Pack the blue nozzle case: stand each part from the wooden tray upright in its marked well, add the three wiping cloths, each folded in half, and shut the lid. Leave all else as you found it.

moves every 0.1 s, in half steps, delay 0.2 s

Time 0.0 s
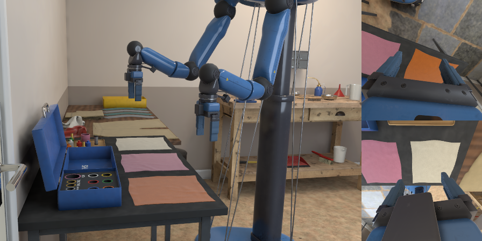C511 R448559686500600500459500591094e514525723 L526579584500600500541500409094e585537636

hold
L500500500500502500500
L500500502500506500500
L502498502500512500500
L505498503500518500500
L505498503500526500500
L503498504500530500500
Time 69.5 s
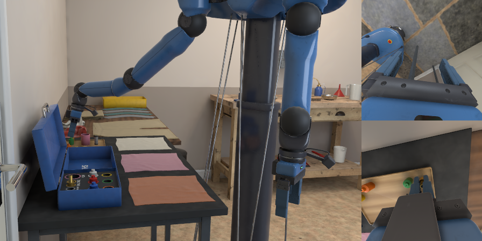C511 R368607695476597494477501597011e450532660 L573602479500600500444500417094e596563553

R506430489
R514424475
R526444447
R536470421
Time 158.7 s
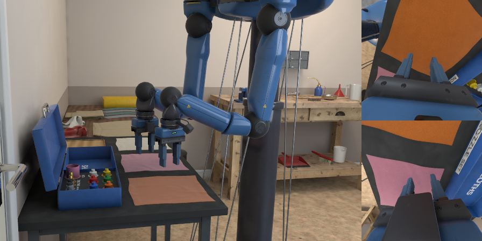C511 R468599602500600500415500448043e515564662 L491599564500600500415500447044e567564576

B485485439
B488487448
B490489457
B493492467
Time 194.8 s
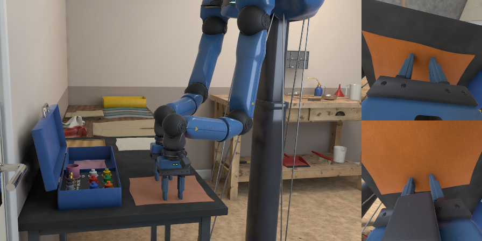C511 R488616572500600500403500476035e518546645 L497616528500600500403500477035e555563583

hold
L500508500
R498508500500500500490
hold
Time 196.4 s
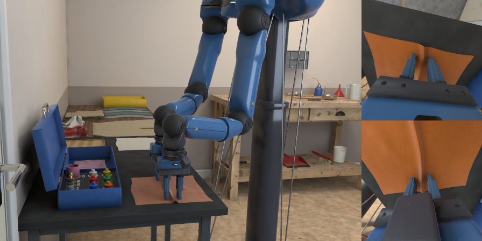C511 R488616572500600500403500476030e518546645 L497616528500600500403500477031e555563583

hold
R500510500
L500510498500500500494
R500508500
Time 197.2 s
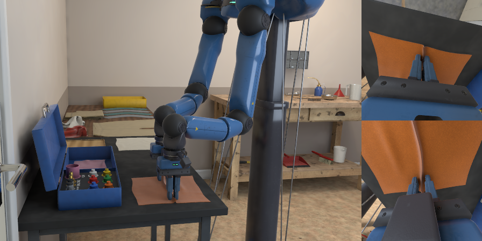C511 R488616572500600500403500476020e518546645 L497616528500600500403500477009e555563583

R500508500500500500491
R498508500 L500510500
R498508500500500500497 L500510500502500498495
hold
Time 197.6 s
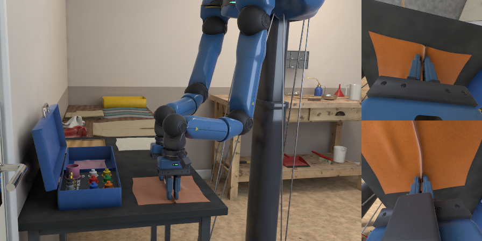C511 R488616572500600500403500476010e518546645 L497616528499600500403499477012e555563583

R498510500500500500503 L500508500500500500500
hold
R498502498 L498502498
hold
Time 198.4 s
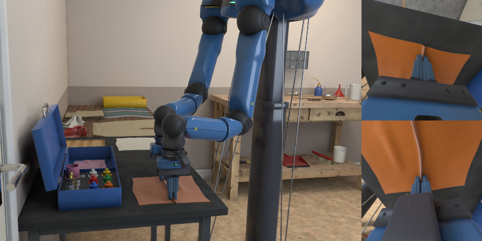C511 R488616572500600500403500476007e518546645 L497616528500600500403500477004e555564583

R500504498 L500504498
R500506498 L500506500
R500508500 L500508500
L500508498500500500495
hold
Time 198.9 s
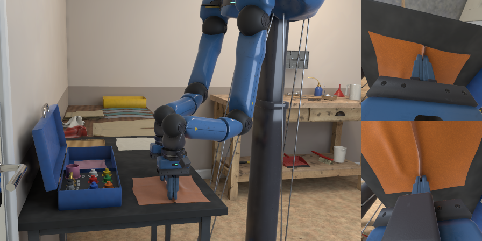C511 R488616572500600500403500476002e518545645 L497616528500600500403500477004e555563583

hold
R500510500
hold
hold
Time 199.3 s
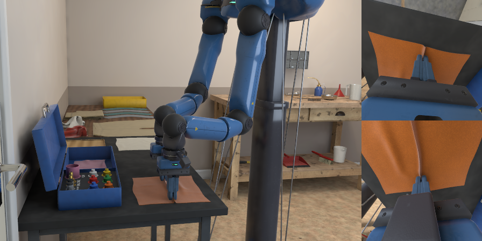C511 R488616572500600500403500476002e518545645 L497616528500600499403499477002e555563583

hold
R500508500
L500510500
hold
L500508500
R500510498
hold
hold
R500508500
L500510500
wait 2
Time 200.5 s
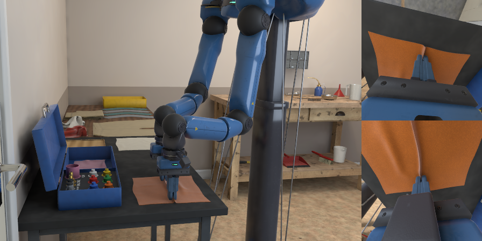C511 R488616572500600500403500476002e518545645 L497616528500600499403499477002e555563583

L500508500
hold
R500510500
hold
hold
R500508500
L500510500
hold
hold
L500508500
R500510500
hold
hold
R500508500
L500510500
hold
hold
L500508500
R500510500
hold
hold
R500508500
L500510500
hold
hold
R500510500 L500508500
hold
hold
R500508500
hold
L500510500
hold
L500508500
R500510500
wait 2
R500504500 L500502500
R498496500 L500494498
R498482498500500502500 L500480498
R498466498 L498466500500500502500
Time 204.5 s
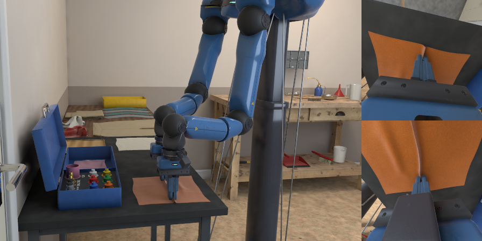C511 R488616572500600500403500476002e518546645 L497616528500600499403499477002e555564583

R500454502498500502500 L498454500501500504500
R496446503499500504500 L498446500
R492444501499500506500 L494444501499500504500
R488444502499500506500 L488444500499500506500
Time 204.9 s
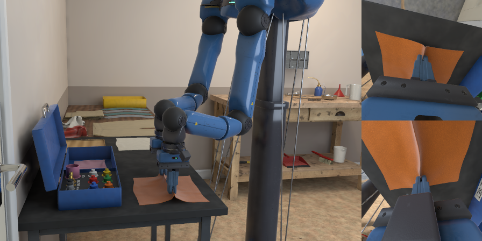C511 R488610571499600499403498476002e519547646 L496610528498600500403498477002e555563582

R484444502499500508500 L484444501499500508500
R478446503498500510500 L478446503498500510500
R473448506498500512500 L475448506496500513500
R469450511498500512500 L471450509496500513500
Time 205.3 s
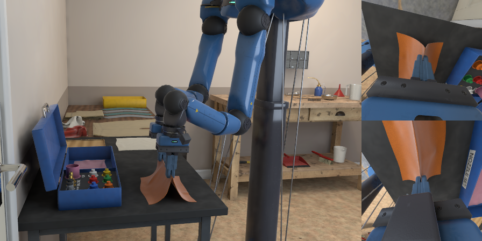C511 R485597572493600498403493476002e519547647 L494597528494600499403494477002e553563581

R466452515496500513500 L466452513498500512500
R463456522498500512500 L464456518498500512500
R464462526498500512500 L465460524498498512500
R463466532498500510500 L464464530498500510500
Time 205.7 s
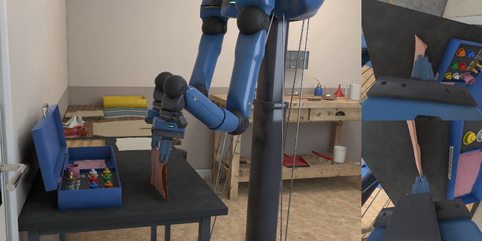C511 R478586574484599495404483477002e518548648 L487586530484599497404484477002e551563580

R461468536499500508500 L463468534497500509500
R463470536499500508500 L463472536497500509500
R465474536499502508500 L465474534497500509500
R467476534499502506500 L466474532499500508500
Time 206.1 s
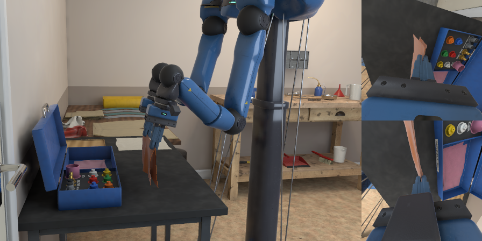C511 R470577581476597494406475477002e517550651 L480577537477597495406476477002e548562580

R472480529501500506500 L472478527499500506500
R477484522501500506500 L479486520499500504500
R484490515 L486490512
R491494509500500502500 L493494507498500502500
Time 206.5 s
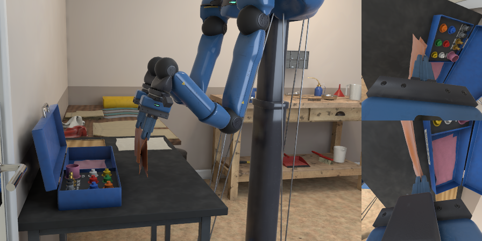C511 R463572588471596493407470477002e515551655 L472572544471596493407471477002e546562580

L498498502
L500500500
hold
hold
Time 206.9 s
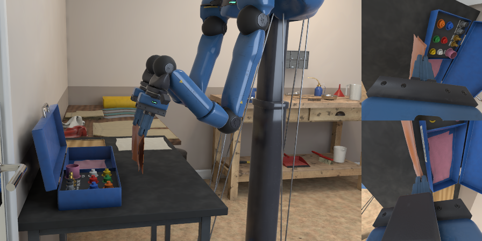C511 R461571590470595493408469477002e515551656 L470570546470595493407469478002e545562581

hold
hold
hold
hold
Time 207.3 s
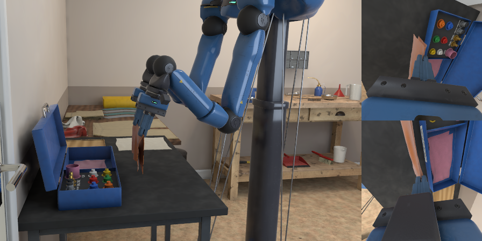C511 R461571590470595493408469478002e515551656 L470571546470595493408469478002e545562581

hold
hold
hold
hold
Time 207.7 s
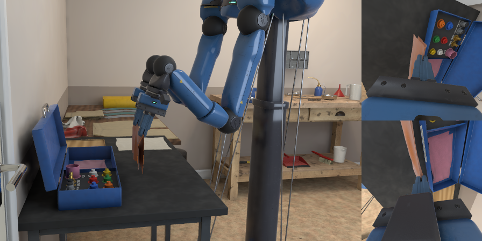C511 R461571590470595493408469478002e515551655 L470571546470595493407469478002e545562581

R497498507 L497498505
R492498513 L492498511
R485498523 L485498519500500502500
R478498530500500502500 L480498527
R472498539 L473496537
R465498546498500502500 L466496544498500502500
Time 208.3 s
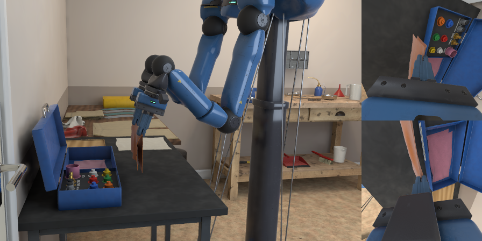C511 R459570593470595493408469478002e514552657 L468570549470595493408469478002e544562581

R461496551 L463496548
R462496553500500502500 L461498551498498502500
R460496553 L459498551
R455498550501502504500 L457496547500500502500
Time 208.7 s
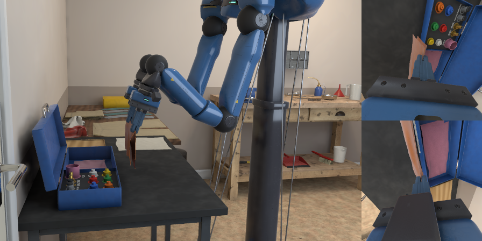C511 R452570602469595492408467478002e513554662 L461570558469595493408468478002e541561583

R450498540 L451498538500500502500
R444498531 L446498529
R438498520 L440498518
R435500510 L436500506500500502500
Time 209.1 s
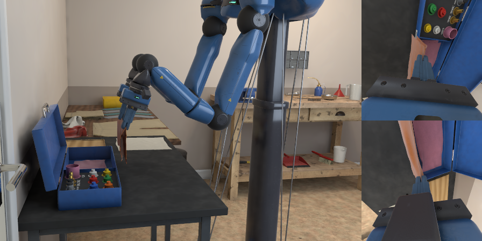C511 R442569613467594492409466478002e510554667 L452569568467594492408467478002e535559585

R434500502 L435502498
R435502496 L434504494
R436506492 L438506490
R436510490 L437510488
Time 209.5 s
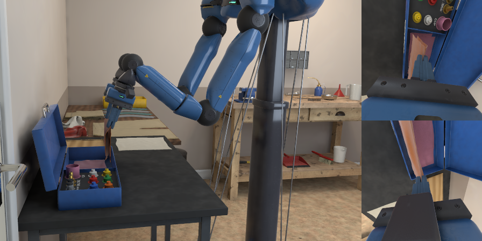C511 R428570615467594492409466478002e502551665 L438570571467594493409466478002e525555585

R435512488 L439514485
R437516488 L441516483
R443522487 L445522484
R451526487 L451528485
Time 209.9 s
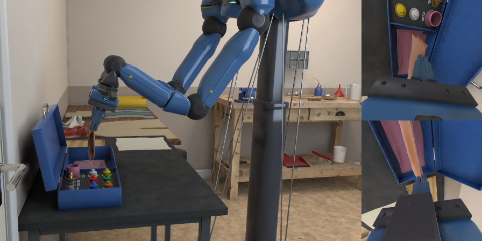C511 R414572613467594492408466478002e493544662 L424572569467594493409466478002e515550584

R460530490 L461530486
R469530493 L470530489
R477528494 L478530491
R481526495 L485528492
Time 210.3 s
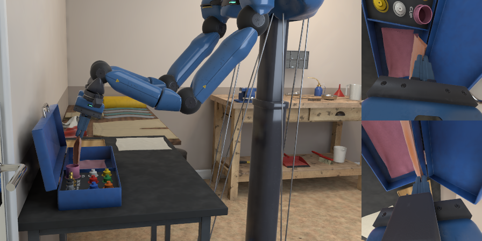C511 R402578611467594492408466478002e486538660 L413578566467594493409466478002e508545582

R486522498 L487522494
R490516500 L491518493
R494512499 L495512495498500500500
R498506498 L499506496
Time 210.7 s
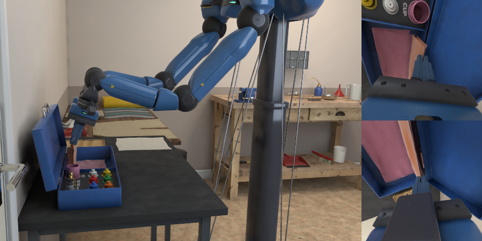C511 R398584609467594492409466478002e484535659 L408584565467594493409466478002e506543582

R498502500 L501502496
hold
hold
hold
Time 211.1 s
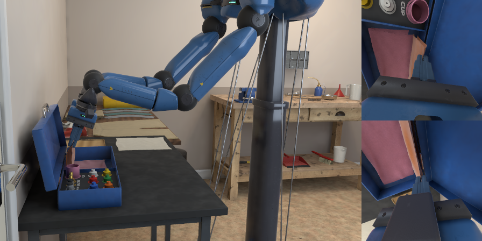C511 R397586609467594492409466478002e483534658 L407586565467594492409466478002e505542582

hold
hold
hold
hold
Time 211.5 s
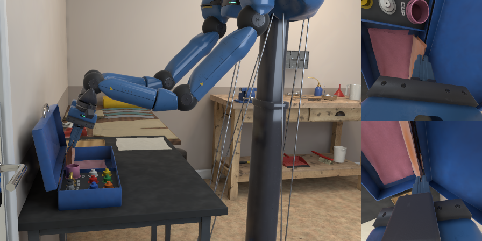C511 R397586609467594492409466478002e483534658 L407586565467594492409466478002e505542582

hold
hold
hold
R504502501 L506504497
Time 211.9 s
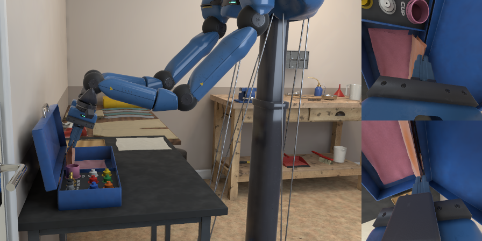C511 R397586609467594492409466478002e483534658 L407586565466594492409466478002e505542582

R510506502 L510508498
R517512503502500498500 L516514501500498498500
R521518507 L521518503499498496500
R523520506502500498500 L525520502499500496500
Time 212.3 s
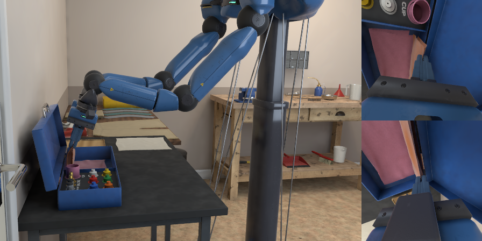C511 R398587609467594492409466478002e484535659 L408587565467594492409466478002e506543582

R523520506502500498500 L525522502499500496500
R523520506501500496500 L525522502501500496500
R523522506503500495500 L525522502501500496500
R523522506503500495500 L527522502499500494500
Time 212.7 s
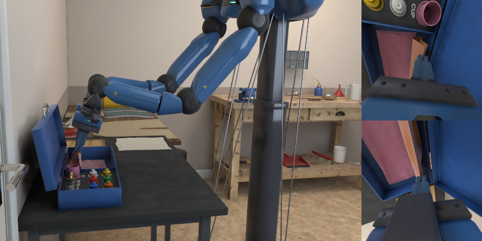C511 R402591611469595492408468478002e487539660 L413591566469595492408468478002e509546583

R523520506501500496500 L527522502499498494500
R523520506501500496500 L525520504501498496500
R525522506503500495500 L525522504501500494500
R525522506503500493500 L525522502501500494500
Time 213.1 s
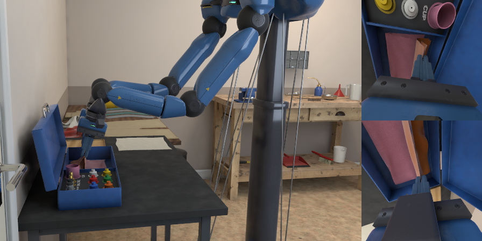C511 R407596612472596493407471477002e489541661 L418596568472596493407472477002e513548583

R523520506503500493500 L525522502501500494500
R523522506503502493500 L527522502501500492500
R525522506503502491500 L527524504501500492500
R525522506503500491500 L525524504501498492500
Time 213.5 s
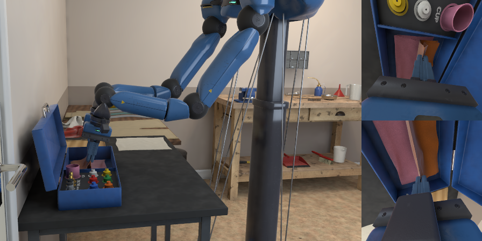C511 R412600613476597494406476477002e492543662 L423600569476597495406476477002e515550584

R523522506503500491500 L525522502501498492500
R523524506503500491500 L525522502500500490500
R523524506503500491500 L525524502502500490500
R521522507503500491500 L525524502502500490500
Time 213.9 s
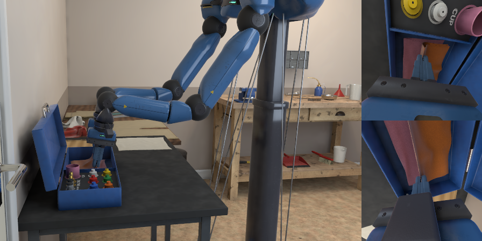C511 R417605614482598496404482477002e493544663 L428605570482598496405481476002e517551584

R521520507503500491500 L523522503501500492500
R517518505503500493500 L519518503501500494500
R513514504503500495500 L514514502501500494500
R509508503501500496500 L510510498
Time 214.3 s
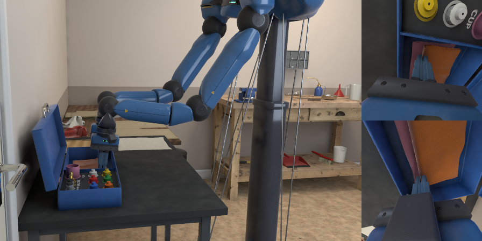C511 R422610615489599497404488477002e494545663 L432610571489599497404488476002e518552584

R507506503 L508506499499500496500
R504502501502500498500
hold
hold
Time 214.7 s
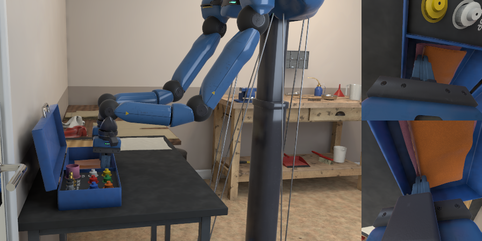C511 R424613616491600498403491476002e494545663 L435613572492600498403492477002e519552584

hold
R500500502500500500510 L502500498500500500510
hold
hold
hold
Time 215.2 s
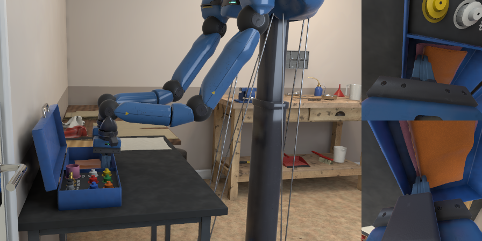C511 R424613616492600498403492476002e493545663 L435613572492600498403492477002e519552584

hold
L500498500
hold
hold
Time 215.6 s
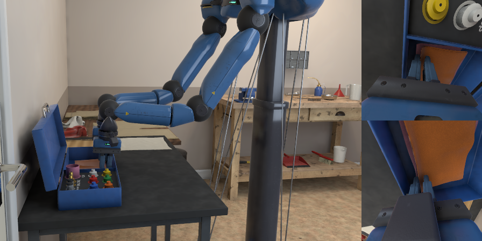C511 R424613616492600498403492476012e493545663 L435613571492600498403492477012e519552584

hold
R502494500 L500494500
R502488498 L500488500
R502480498 L500480500
R502472500500500500503 L500472502500500498503
R502462502 L501462504
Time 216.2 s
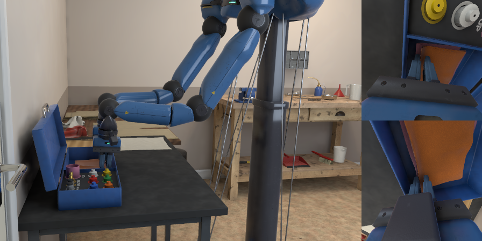C511 R424612616492600498403492476012e494545663 L435612571492600498403492477012e519552584

R502454502500502500508 L503454506500500500508
R503452506 L505452505
R505454507 L505456505500500500510
R503466506 L503466506
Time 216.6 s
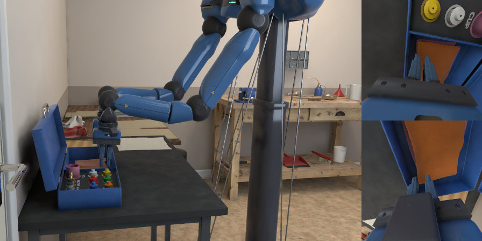C511 R425603616492600498403492477020e494546664 L435603572492600498403492477012e518552585

R502480502 L501478504
R500490500 L500490502
R500496500
hold
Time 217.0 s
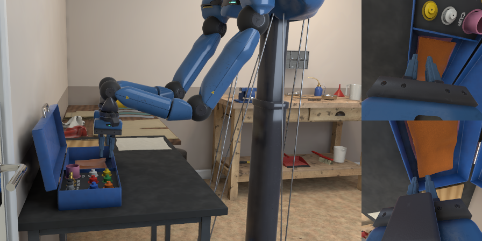C511 R425596617492600498403492477020e495546664 L436596573492600498403492477022e518552585

hold
R506500511500500500503 L504498510
R510500523500498500507 L509498521500500500505
R514500538 L516498538
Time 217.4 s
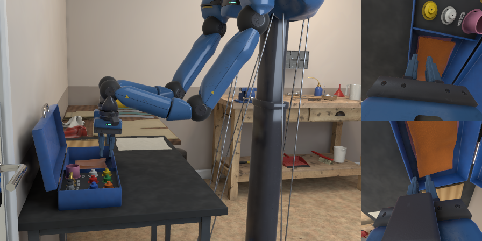C511 R425595617492600498403492477020e495546664 L436596573492600498403492477022e518552585

R518498552502500498513 L521498553500500498511
R527498571 L527498571
R531498584500500500508 L531498584502500500509
R534500590500500498500 L535500592
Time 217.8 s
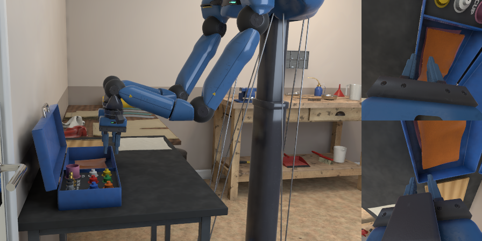C511 R429595627493600499403493476033e498550669 L439595583493600498403493477033e521553588

R533500592502500498504 L533500592500500498504
R531502592 L530500590
R527504593502500498500 L526502591502500498500
R523506594 L523506594
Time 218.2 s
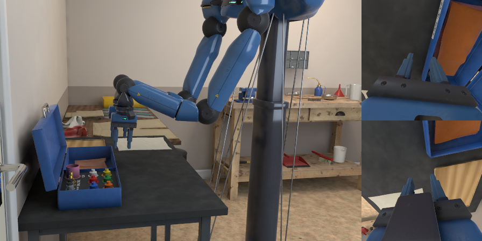C511 R436595647493600498403493476042e508557680 L447595603494600498403493477042e527556594

R519508592502500498500 L519506594502500498500
R515508595502500498500 L517508595
R513510595502500498500 L513510595502500498500
R513510595502500498500 L511510593
